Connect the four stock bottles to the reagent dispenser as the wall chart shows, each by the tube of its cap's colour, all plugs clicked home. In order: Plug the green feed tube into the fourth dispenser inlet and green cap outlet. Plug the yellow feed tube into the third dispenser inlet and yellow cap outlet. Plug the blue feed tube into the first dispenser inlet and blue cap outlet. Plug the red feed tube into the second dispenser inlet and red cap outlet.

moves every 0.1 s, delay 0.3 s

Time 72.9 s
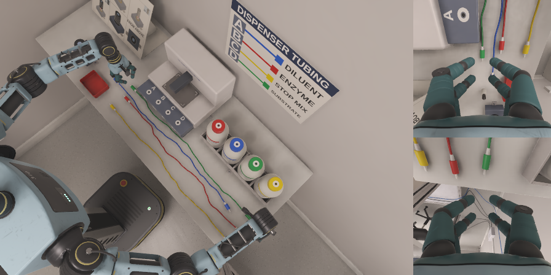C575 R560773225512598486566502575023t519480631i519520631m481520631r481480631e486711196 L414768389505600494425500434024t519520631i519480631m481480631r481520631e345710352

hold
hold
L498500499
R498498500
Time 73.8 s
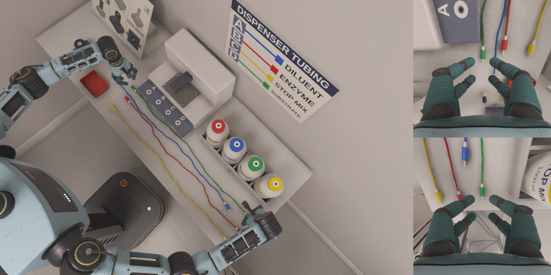C575 R553771233496600504575500566023t519480631i519520631m481520631r481480631e486710197 L414772389505600496425501434024t519520631i519480631m481480631r481520631e346712351

hold
hold
R498499500
R498499500 L499500500
hold
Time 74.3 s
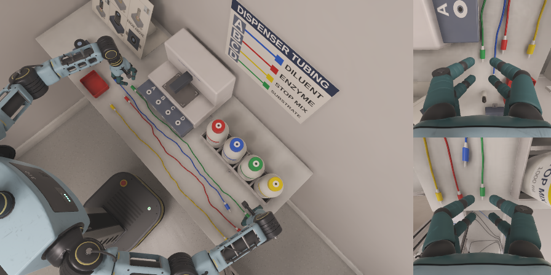C575 R552770233496600504575500566023t519480631i519520631m481520631r481480631e486710196 L414772389504600496425500434024t519520631i519480631m481480631r481520631e346712351

L498503501501499501500
L495510503502499502500
L493520506504499504500
L492531507507499507500
L493540506508499507500
L494544504
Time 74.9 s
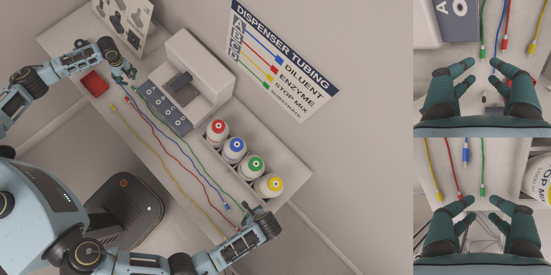C575 R552770233496600504575500566023t519480631i519520631m481520631r481480631e486710196 L414773390504600496425500434024t519520631i519480631m481480631r481520631e346712351

L496542502
L497533500502500501500
L498523499
L499513499
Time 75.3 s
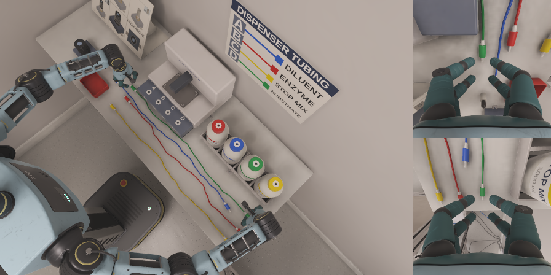C575 R552770233496600504575500566023t519480631i519520631m481520631r481480631e486710196 L411785392496600503426499433024t519520631i519480631m481480631r481520631e350715349

L499507500
hold
hold
hold
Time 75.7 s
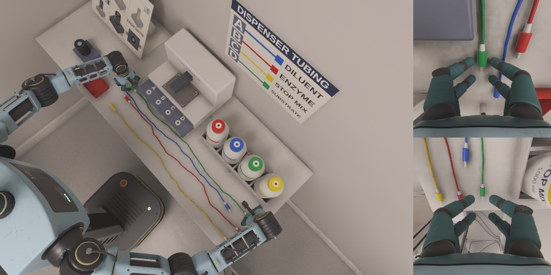C575 R552770233496600504575500566023t519480631i519520631m481520631r481480631e486710196 L411794392495600504426499433024t519520631i519480631m481480631r481520631e353718346

Lt500495500i500505500m500506500r500494500
hold
hold
L498503499t500495500i500505500m500504500r500496500
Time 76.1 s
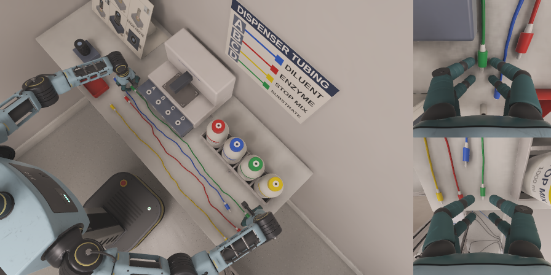C575 R552770233496600505575500566023t519480631i519520631m481520631r481480631e486710196 L411794392496600504426500433023t519520631i519481631m481480631r481520631e354718346

Lt500496499i500506498m500506498r500494498
Lt500487495i500520492m500520491r500480491
Lt500483492i500525488m500525487r500475487
Lt500485493i500522489m500519490r500481490
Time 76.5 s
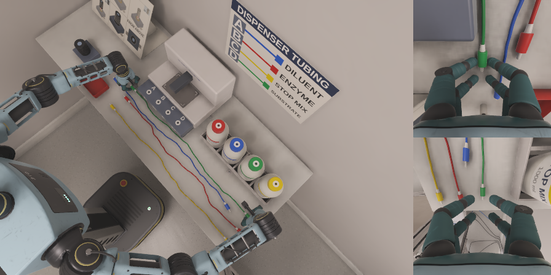C575 R552770233496600505575500566023t519480631i519520631m481520631r481480631e486710196 L411794392496600504426500433014t519515631i519485631m481486631r481514631e354718346

Li500521490m500515492r500485492
Lt500486494i500520490
hold
Li500520491
Lt500487495
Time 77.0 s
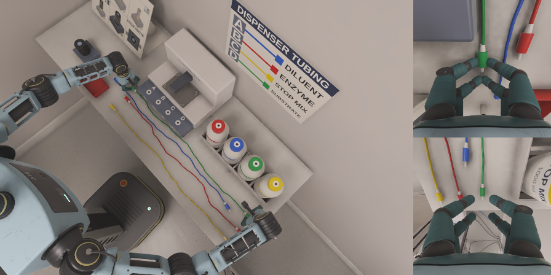C575 R552770233496600505575500566023t519480631i519520631m481520631r481480631e486710196 L411794392496600505426500433010t519513630i519488630m481495628r481505628e354718346

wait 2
L494500504
L490499508i500519491m500514493r500486493
L488500511
L488501511t500490496i500515494m500510495r500490495
L491502507t500497499i500505498m500504498r500496498
Lt500501500i500499500m500499500r500501500
L497502501t500503500i500497500m500497500r500503500
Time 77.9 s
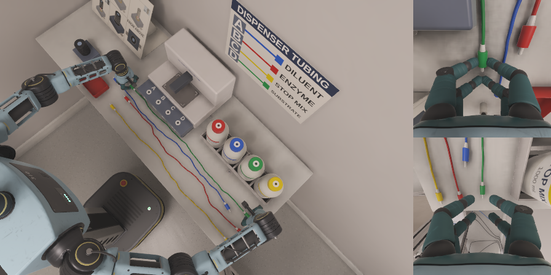C575 R552770233496600504575500566023t519480631i519520631m481520631r481480631e486710196 L409794394496600504426500433010t519513630i519487630m481495628r481505628e353718346

Lt500505500i500495500m500495500r500505500
hold
hold
Lt500504501i500496501m500499500r500501500
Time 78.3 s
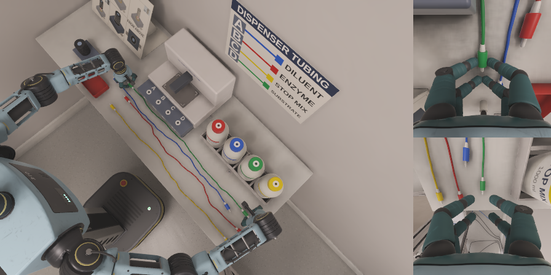C575 R552770232496600505575500566023t519480631i519520631m481520631r481480631e486710196 L408794396496600504426500433013t519515630i519486630m481493629r481507629e353717347

Li500496501
Lt500504501i500495501
Lt500504501
Lt500504501
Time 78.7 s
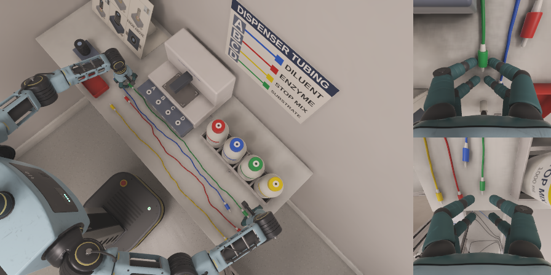C575 R552770233496600504575500566023t519480631i519520631m481520631r481480631e486710196 L408794396496600504426500433017t519517630i519484629m481489629r481511629e353717347

Li500496501
L499496499i500496502
L500490497499500499500
L506483492496500496500
L511479486493500493500t500498500i500501500m500495501r500505501
L513483483492500493500m500493502r500507502
L511490484494500495500m500493502r500507502
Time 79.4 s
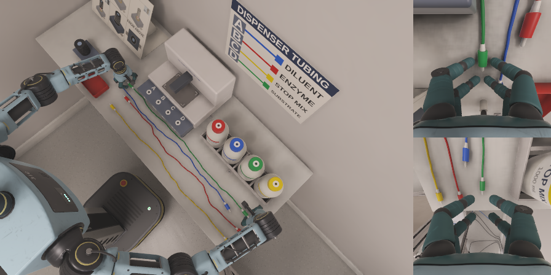C575 R552770233496600504575500566023t519480631i519520631m481520631r481480631e486710196 L408793396496600504426500433026t519521630i519479631m481489629r481511629e352717347

L508496489m500495502r500505502
Lt500500501m500497501r500504501
L501500498499500499500m500498501
Lm500498500
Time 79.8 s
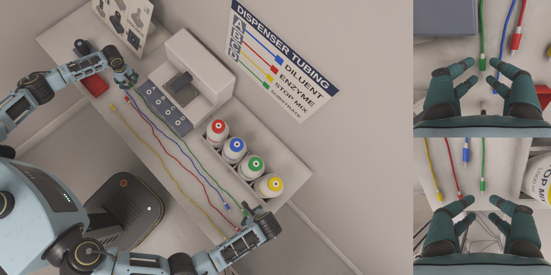C575 R552770233496600504575500566023t519480631i519520631m481520631r481480631e486710196 L412788391502600497426500433024t519519630i519480631m481484630r481516630e350717348

hold
hold
R493505506 L500501497
R487512513 L501503495
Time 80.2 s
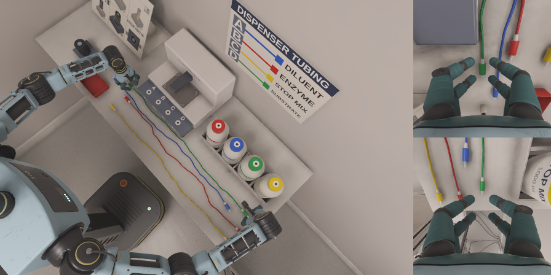C575 R552770233496600504575500566023t519480631i519520631m481520631r481480631e486710196 L413788390504600496426500433023t519520631i519480631m481481631r481520631e350717348

R481525520500501499500 L503506493e505499499
R479536523 L504509493
R482547519 L503512494
R488551513 L501514496
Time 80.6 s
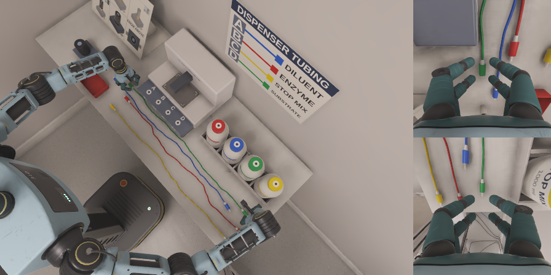C575 R551772234496600504575500566023t519480631i519520631m481520631r481480631e485711196 L413788389504600495426500433023t519520631i519480631m481480631r481520631e350717347

R493544506 L500512497
R496533503 L500508499
R498519500 L499505499
R498510500 L499504499
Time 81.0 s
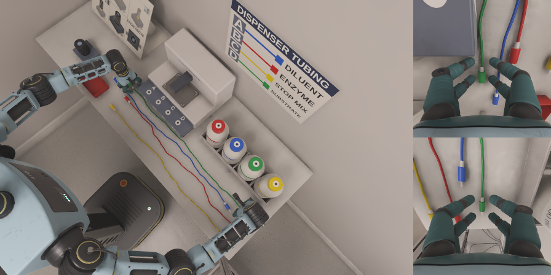C575 R546786241496600504576500565023t519480631i519520631m481520631r481480631e483717199 L415792388504600495426500433023t519520631i519480631m481480631r481520631e352718347

hold
R499502500
hold
Rr500498501
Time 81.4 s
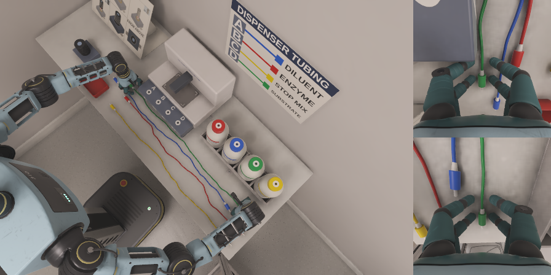C575 R545794241496600504576500565023t519480631i519520631m481520631r481481631e482719203 L415794387504600496426500433023t519520631i519480631m481480631r481520631e353718346

Rm500500501
Lm500501501
Rt500505500i500496501m500496501r500503501 Lt500494500i500505500m500504501r500496501
R499502500
Rt500505500i500496500m500495500r500504500 Lt500494499i500505500m500505500
Rt500505500i500494500m500494500r500505500 Lt500494500i500505500m500506500r500494500
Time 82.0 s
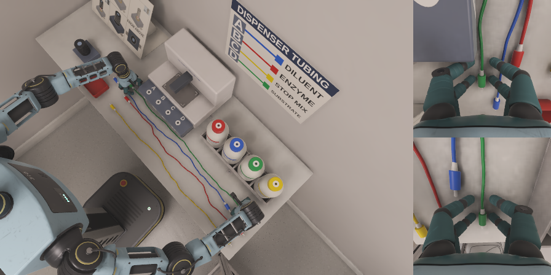C575 R545794241497600504576500565023t519480631i519520631m481519631r481481631e482719203 L415794387504600496426500433023t519520631i519480631m481480631r481520631e354718346

Rt500505500i500494500m500494500r500505500 L499504500t500494500i500505500m500506500r500494500
Rt500505500m500494500r500505500 Li500505500m500505500
Rt500505500i500494500m500494500r500505500 Lt500494500i500505500m500506500r500494500
Rt500505500i500494500m500499500r500500499 Lt500494500i500505500m500501500r500499500
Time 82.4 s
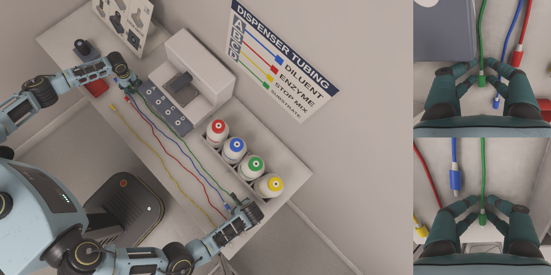C575 R545794241497600504576499565013t519486631i519516631m481516631r481483631e482719203 L415794387503600496426500433011t519513631i519485631m481483631r481518631e354718346

Rt500505500i500494500m500499499r500500499 Lt500494500i500505500
Rt500506499i500494499 Lt500493499i500506499
Rt500507499i500492499 Lt500495499i500507499
Rt500503498i500496498 Lt500491496i500511496m500508497r500491497
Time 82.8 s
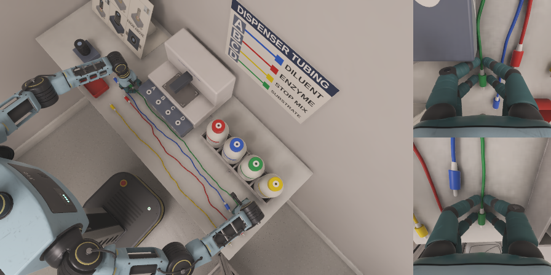C575 R545794241498600504576499565002t519491632i519509632m481514632r481485632e482719203 L415794387503600496426500433001t519507632i519490632m481486632r481516632e354718346

Rt500513494i500481491m500484494r500515495 Lt500482490i500525486m500523489r500476489
Rt500522487i500468479m500470484r500528486 Lt500473483i500537475m500535479r500464479
Rt500529481i500460469m500462475r500536477 Lt500471480i500539471m500537475r500463476
Rt500528482i500461471
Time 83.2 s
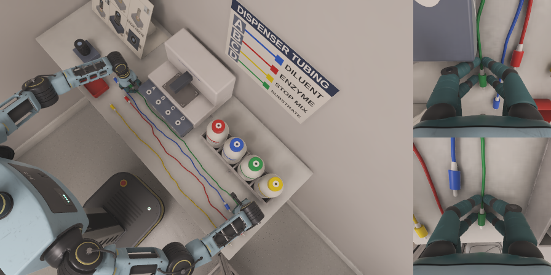C575 R545794241497600504576499565000t519493633i519509633m481514631r481484631e482719203 L415794387503600496426500433000t519506633i519490633m481486631r481516631e354718346

Rm500464476
Ri500462471r500534478
hold
hold
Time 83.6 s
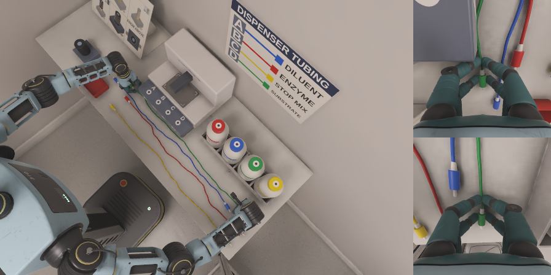C575 R545794241497600504576499565000t519493632i519507632m481512630r481487630e482719203 L415794387504600496426500433000t519505632i519491632m481488630r481513631e354718346

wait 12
R497489502 L500490498
R496476504500500500500 L501476496
R495458506502501500500 L504458494500499498500
R493446507505503500500 L504444492499498496500
R492437508512506501500 L505435489497495490500
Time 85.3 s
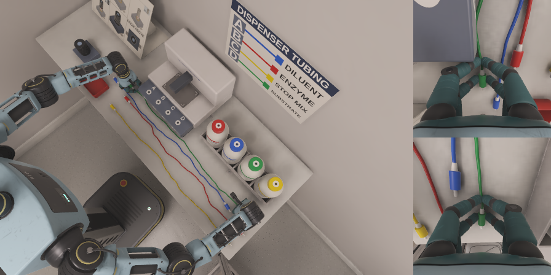C575 R545794242497600504576499565000t519493632i519507632m481512630r481487630e482719203 L415793387503600496426500433000t519505632i519491632m481488630r481513631e353718346

R493432510519510503500 L507429488494492484500
R495434510524512504500 L508430485492490478500
R496438510526514505500 L510435483490489475500e464493505
R497444509527514505500e494487471 L511443480489488474500
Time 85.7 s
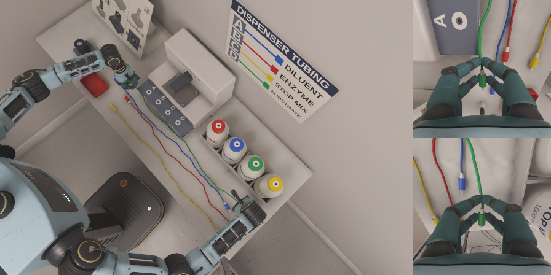C575 R543776245498599512578494562000t519493632i519507632m481512630r481487630e482716195 L417775385510599495428504430000t519505632i519491632m481488630r481513631e346715349

R498448509528514504500e493490473 L512452477489488473500
R498453509528514504500 L514461475489488473500
R498457509528514504500 L515469473489488473500
R499461510528514505500 L517478471489487473500
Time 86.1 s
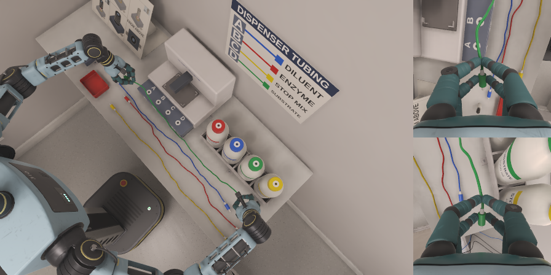C575 R542756249498592540587482546000t519494631i519507632m481512630r481487630e481711184 L422755379537592488440514421000t519505632i519491632m481488630r481513631e334713351

R499464510527514505500 L518484470489487473500
R500467511527515504500 L519491469490486473500t500475484
R500469511527515504500 L521496467490485473500
R501471511528515504500 L522501466491485473500
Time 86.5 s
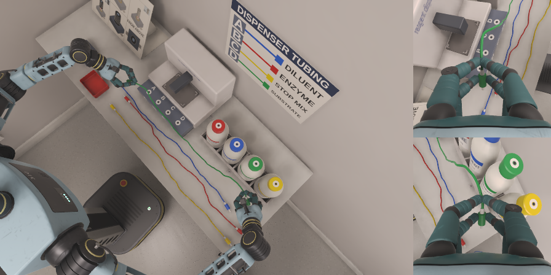C575 R542742253502575566594475525000t519494631i519507632m481512630r481487630e477710176 L428745370564575486458520412000t519502630i519492632m481488630r481513631e324716349

R502473512528515504500 L523506466491485473500
R502476514528515504500 L526511465491485473500
R503480516528515504500 L528515464492484473500
R504483519528515504500 L532520464492484473500
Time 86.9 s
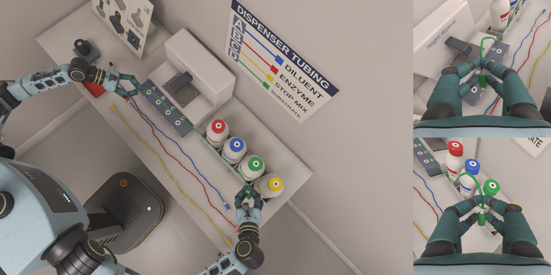C575 R543732257512553584597476502000t519494631i519507632m481512630r481487630e472717174 L436743360585552492479520404000t519501630i519492631m481488630r481513631e316722343

R505487522527514504500 L535524464492484473500
R507490527527514503500 L542531465492484474500
R510495532527514503500 L547536467493484475500
R513502537524513503500 L549537473494487479500
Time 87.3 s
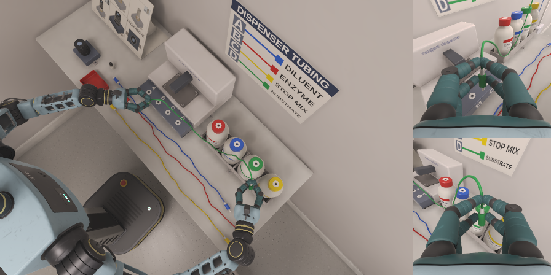C575 R544725263525526593596483479000t518495631i519507632m481512630r481487630e465727177 L446748349597525504501514401000t519501630i519492631m481488631r481513631e317735331

R514508540519511502500 L546534481496490484500
R512510537512507501500 L537526490
R509509529 L527518497
R504505517 L516509499
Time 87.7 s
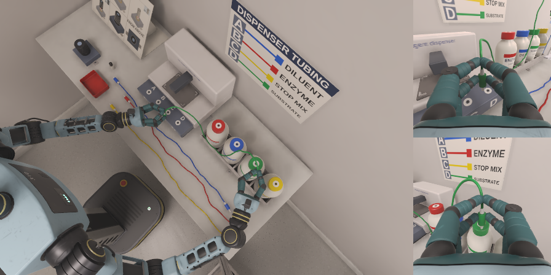C575 R549723273538500592592496462000t519495631i519507632m481512630r481487630e461737188 L461759339598499519519503402000t519501630i519492631m481488631r481513631e330747315

hold
R499500502 L501501499500500500500
hold
hold
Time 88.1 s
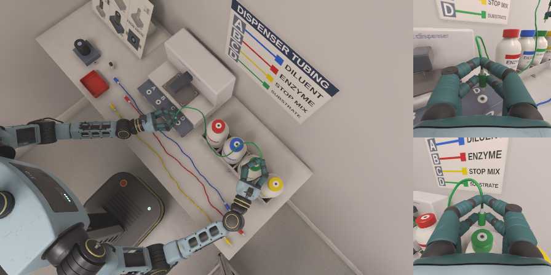C575 R552726283543494590590499457000t519495631i519507632m481512630r481487630e460741199 L471765338597494522522500402000t519501630i519492631m481488631r481513631e343747316

hold
hold
L499499500
hold
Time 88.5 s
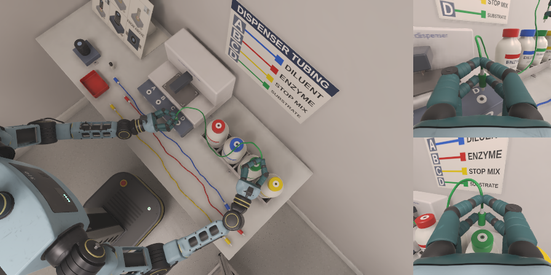C575 R552726283543494590590499457000t519495631i519507632m481512630r481487630e461741200 L471765338597494522522500402000t519501630i519492632m481488631r481513631e344747316

R498500500 L499501500500500499500
R498503500 L499504500501500498500
R499505501501500500500 L499506500502500498500
R499506501501500499500 L499507500503500498500
R499506501 L500507500503500498500
R499506500 L500507500503500497500
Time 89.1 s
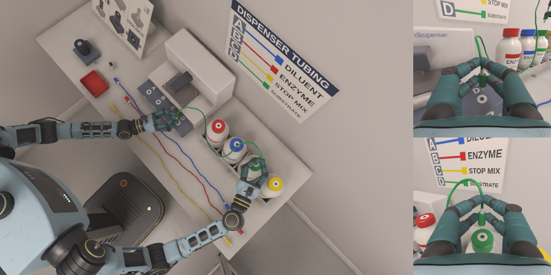C575 R552727283543494590590499457000t519495631i519507632m481512630r481487630e460741200 L471765338597493522522501403000t519501630i519492632m481488631r481513631e344746316

R499506500501500499500 L500507500502500497500
R499506500 L499507500503500497500
R499506501 L499507500
R499506501500500499500 L499507500
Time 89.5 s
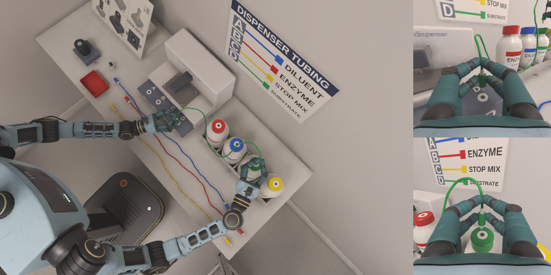C575 R553729283543493590590499457000t519495631i519507632m481512630r481487630e460742202 L471768338597490522522503403000t519501630i519492632m481488631r481513631e346745317

R498506500 L499507500
R498505500 L499507500
R498505500 L498507499
R499505500 L498506500
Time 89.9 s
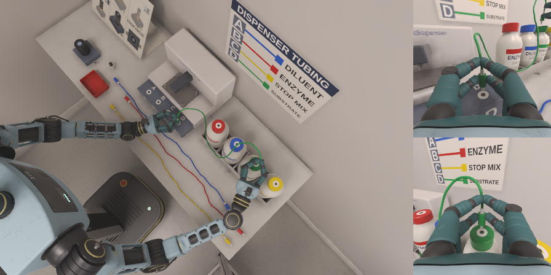C575 R553732283542492590590498457000t519495631i519507632m481512630r481487630e459742203 L471770338597487522523505403000t519501630i519492632m481488631r481513631e349745318

R499506500 L498506500
R498506500 L499506500
R498505500
L499503500
